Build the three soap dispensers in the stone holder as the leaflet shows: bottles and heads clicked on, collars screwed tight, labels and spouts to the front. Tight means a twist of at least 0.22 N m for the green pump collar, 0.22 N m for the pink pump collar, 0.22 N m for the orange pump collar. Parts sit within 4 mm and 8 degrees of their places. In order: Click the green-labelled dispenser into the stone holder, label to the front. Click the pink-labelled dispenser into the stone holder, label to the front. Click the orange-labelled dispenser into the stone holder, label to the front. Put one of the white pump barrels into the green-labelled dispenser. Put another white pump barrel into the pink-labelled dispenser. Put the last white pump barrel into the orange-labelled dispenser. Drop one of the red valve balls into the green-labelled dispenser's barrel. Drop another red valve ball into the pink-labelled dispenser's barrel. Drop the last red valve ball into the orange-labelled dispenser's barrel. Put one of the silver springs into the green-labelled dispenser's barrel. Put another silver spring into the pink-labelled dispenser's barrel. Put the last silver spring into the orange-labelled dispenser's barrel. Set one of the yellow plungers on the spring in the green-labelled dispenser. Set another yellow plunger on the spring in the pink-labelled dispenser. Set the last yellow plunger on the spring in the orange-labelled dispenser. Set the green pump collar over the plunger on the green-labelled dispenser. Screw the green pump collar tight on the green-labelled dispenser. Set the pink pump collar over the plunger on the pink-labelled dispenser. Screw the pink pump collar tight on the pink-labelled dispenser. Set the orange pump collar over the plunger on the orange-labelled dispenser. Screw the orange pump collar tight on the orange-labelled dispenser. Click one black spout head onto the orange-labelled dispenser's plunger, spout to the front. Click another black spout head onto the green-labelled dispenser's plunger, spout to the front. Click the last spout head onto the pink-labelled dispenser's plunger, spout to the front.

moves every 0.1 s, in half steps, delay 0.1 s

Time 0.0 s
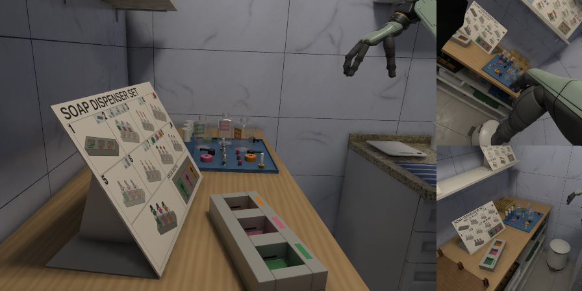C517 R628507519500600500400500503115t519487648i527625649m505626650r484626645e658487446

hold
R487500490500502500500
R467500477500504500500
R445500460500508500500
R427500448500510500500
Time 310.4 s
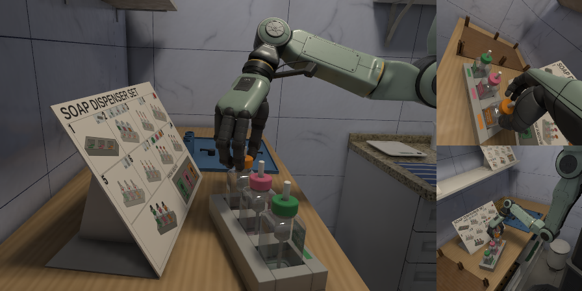C517 R514546401499600500450499414048t519523649i531590650m508590650r487548580e610506412

R500500500500452497500i499493500
R503500500500474497500t500504500i500496500m500495500
Rt500504500i500496500m500495500
R500500500t500499500i500499500m500499500
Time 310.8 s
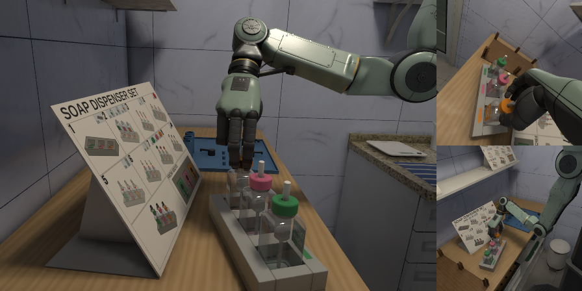C517 R514546401500600500478500402038t520527649i531584650m508584650r487548580e599504415

R500500500500500500500t500503499m500500499r500500499
Rt501507499i500498500m500498499r500500497
Rt501514497i500494499m500494498r500500496
R500500500500508500500r500500496
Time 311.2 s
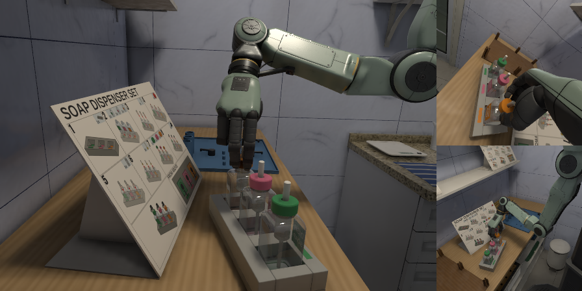C517 R514546401500600500478500402034t520529648i531582650m508582649r487548578e599504415

R500502497500520500500m500495499r500500497
R500504497500534500500i499496499r500500497
R500504497500550500500r500501497
R499504499500558500500r500501497
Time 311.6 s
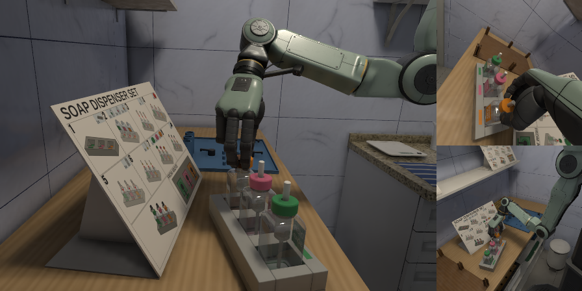C517 R514546401500600500460500408032t519530648i531580649m508581649r487548573e603505414

R500504497500560500500t502512498r500501497
R501504499500562500500
R500504500500562500500r500501497
R500504497500562500500
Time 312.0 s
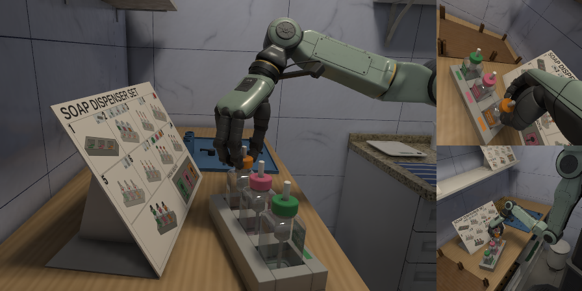C517 R514546401500600500424500436032t519530648i530580649m508581649r487550570e615507411

R500504497501562501500
R501504499501562501500r500502499
R500504500500560500500
R499504499500558500500
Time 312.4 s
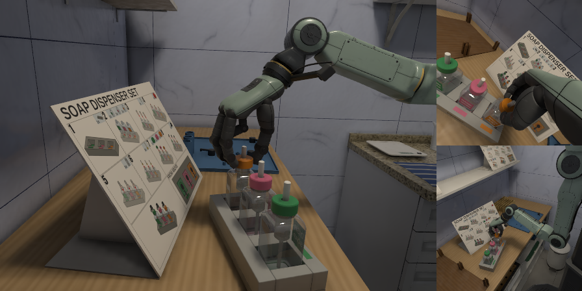C517 R514546401500600500403500476032t519530648i530581649m508581649r486551567e625507409

R500504497500556500500
R501504499501556499500
R500504500501558499500
R499504499500560500500
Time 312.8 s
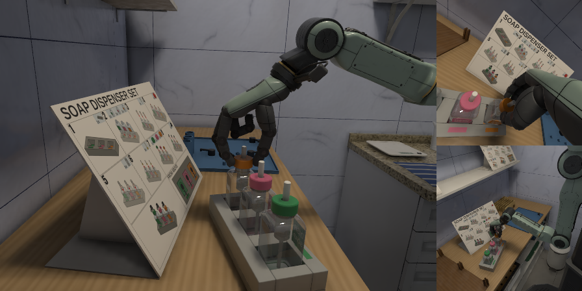C517 R514546401500600500402500519032t519530648i531581649m508582649r486552567e628507410

R500504497500560500500
R500504500501560499500
R500504500501562499500
R499504499501562499500
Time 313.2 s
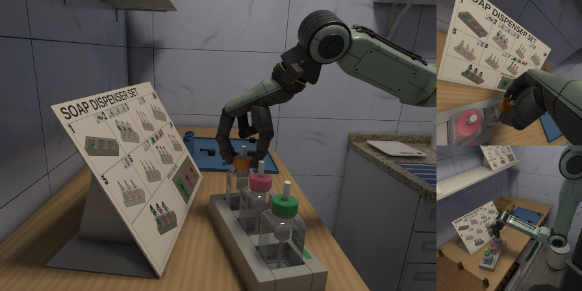C517 R514546401500600499420500560032t519530648i531581649m508582649r486552567e623507409

R499504499501562499500
R500504500500562497500t503511498m499494498
R500504500500562497500
R501504499501558499500t502508499i500497500m500496499
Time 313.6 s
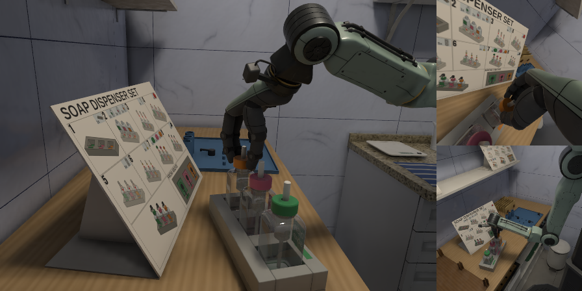C517 R514546401499600499455500589032t520530648i531581649m508581649r486552567e613506406

R501504499501548499500t500502500i500499500m501499500
R500504500500534497500t499500500i500500499m501501500
R500504500500518497500t499499500i500500499
Rt500499500i500501500m500501500
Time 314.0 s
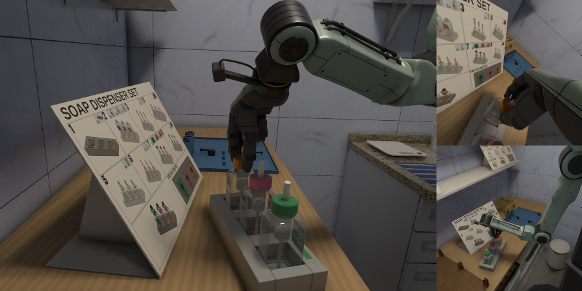C517 R514547401500600500484500599034t519530649i531582649m509583649r486552567e603505402

Rt500499500
Rt500496499i500504500m500503500
Rt500494500i499506500m499506500r500498504
Rr500499506
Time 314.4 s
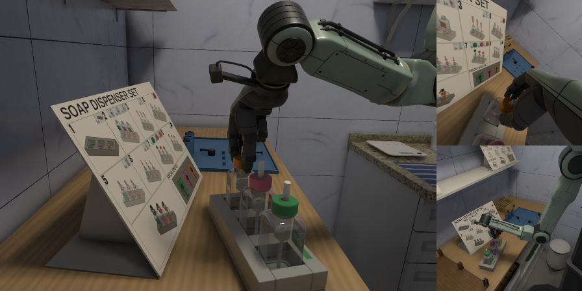C517 R514547401500600500485500599039t519527648i531585649m509585649r486552567e602504401

R500498500500496500500i500503501r500499506
R500496500500480500500r500499506
R500496500499460501500r500499505
R501498501499440501500r500498505
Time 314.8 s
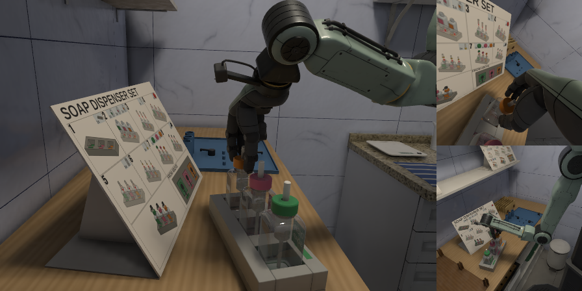C517 R514546401501600500475500597048t519523649i531590650m508590649r487550576e604505402

R501498501500426500500
R500500500500420500500
R500500500499422501500
R500500500500428503500
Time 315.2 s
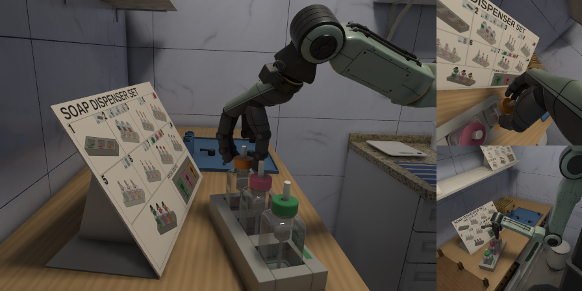C517 R514546401501600500428501569048t519523649i531590650m508590649r487548579e617507407

R500500500500434503500
R501500499499438501500
R500500500499442501500
R500500500499444501500
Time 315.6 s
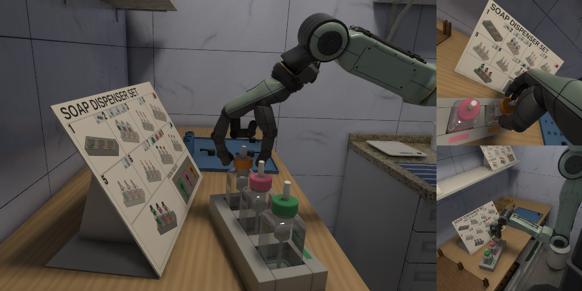C517 R514546401501600501404501527048t519523649i531590650m508590649r487548579e627507410

R500500500499444501500
R500500500499444501500
R499500501499444501500
R499500501500442500500
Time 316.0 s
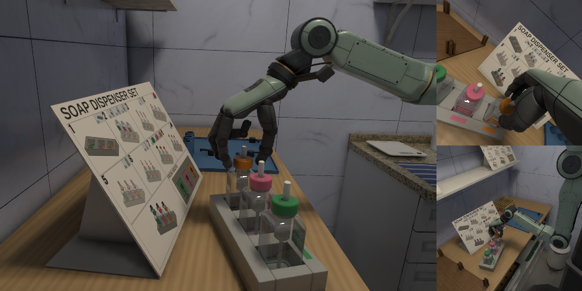C517 R514546401500600500401500484048t519523649i531590650m508590649r487548579e628507409

R500500500500440500500
R500500500500438500500
R501500501499432499500
R499498501499428499500
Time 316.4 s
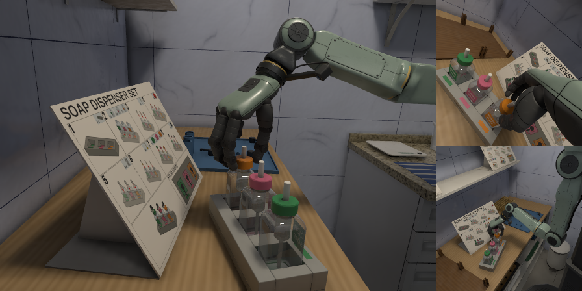C517 R514546401500600500419500441048t519523649i531590650m508590649r487548579e621507410

R499500501500424500500
R500500500501422499500t500502500i500497500m500499501
R500500500500436497500t500505500i500494500m500496501
R500500500500454497500i500494500m500495500
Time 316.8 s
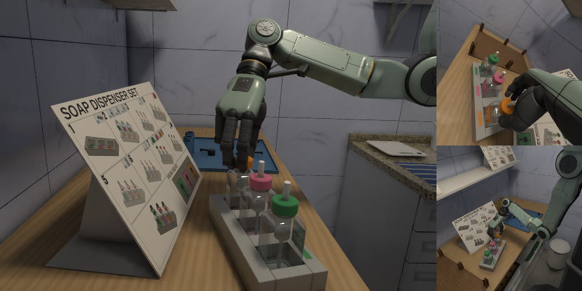C517 R514546401499600500463500407046t519524649i531588650m508589650r487548579e605505413

R501500501500476497500t500504500i500494500m500494500
Rt500504500m500494500
R500500500500500500500t500502499i500499499m500499499
Rt501506499i500498499m500499499r500501498
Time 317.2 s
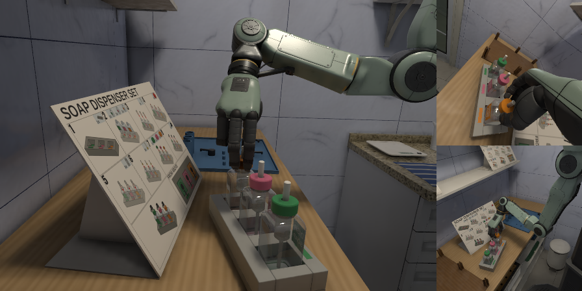C517 R514546401500600500478500402035t519528649i531581650m508582650r487548579e598504415

R500500500500502500500t501511498i499496499m500498498r500500496
R500502500500512500500t501511498i499495499m500497499
R500504497500526500500t501512498i499494499m500495499r500500497
R500504497500544500500i499493499r500500497
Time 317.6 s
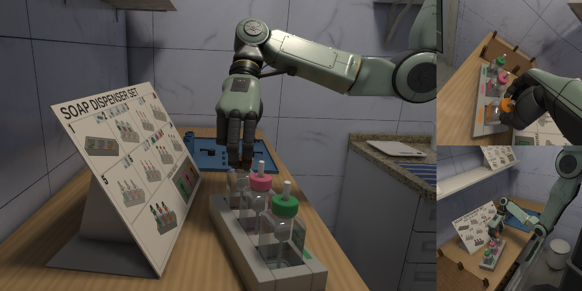C517 R514546401500600500472500404032t519530648i531581650m508582649r487548576e600504414

R500504497500556500500r500500497
R499504499500560500500r500501497
R500504500500560500500m500497499r500501497
R500504500500562500500t502513497r500501497
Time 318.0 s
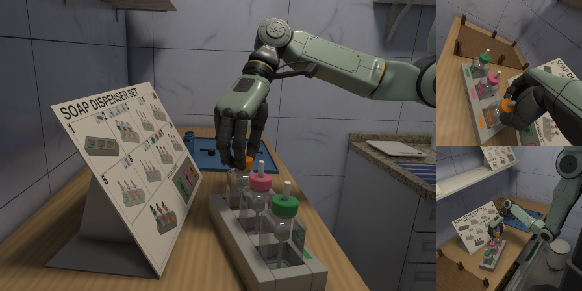C517 R514546401500600500436500423032t519529649i530579650m508580649r487549572e610506412

R501504499501562501500
R501504499501562501500r500501498
R500504500500562500500
R499504499500560500500
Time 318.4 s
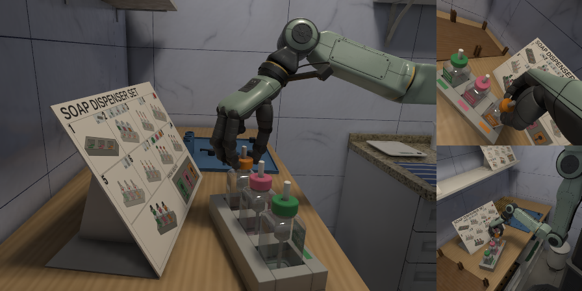C517 R514546401500600500408500460032t518530648i530580650m508581649r487550569e622507410

R500504497501558499500r500501499
R501504499501558499500
R500506500501558501500
R500504500501558501500
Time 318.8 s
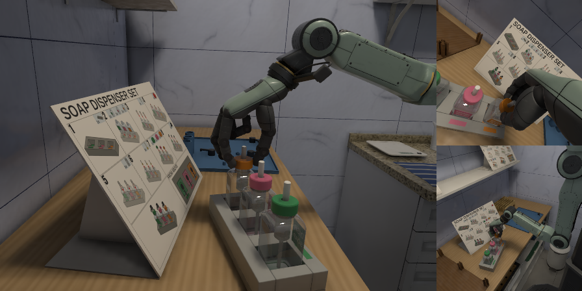C517 R514546401500600499400500503032t518530648i530580650m508581649r486551568e628507410

R501504499501558499500
R500506500501558499500t504511498
R500506500501560499500
R501504499501562499500
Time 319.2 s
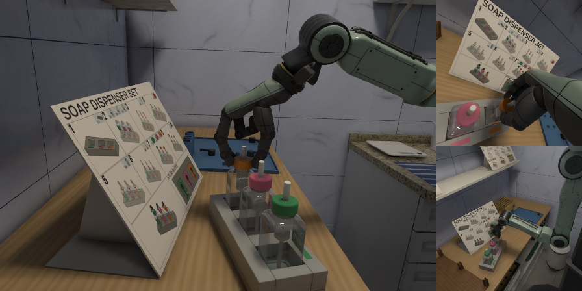C517 R514547401499600500411500545032t519530648i531580650m508581649r486551568e626507410

R501504499500562497500
R500504500500562497500
R501504499501562499500
R501504499501562499500
